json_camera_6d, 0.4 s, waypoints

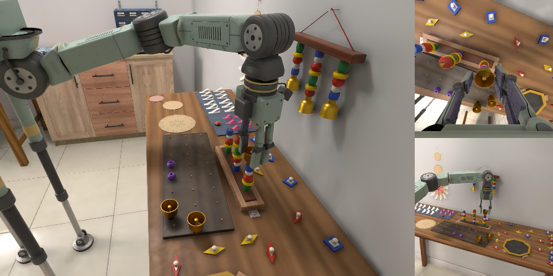R 99 31 554, -1 84 55, 51 47 -72, 44. Base. Camera 468, 1 -84 -54
{"arm": {"position": [0.099, 0.031, 0.554], "rotation": [0.859, -0.270, 0.435, 0.512, 0.474, -0.716], "gripper": 0.044}, "base": [0.000, 0.000, 0.000]}

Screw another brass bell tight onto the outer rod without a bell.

{"arm": {"position": [0.086, 0.032, 0.545], "rotation": [0.858, -0.271, 0.436, 0.513, 0.474, -0.716], "gripper": 0.044}, "base": [0.000, 0.000, 0.000]}
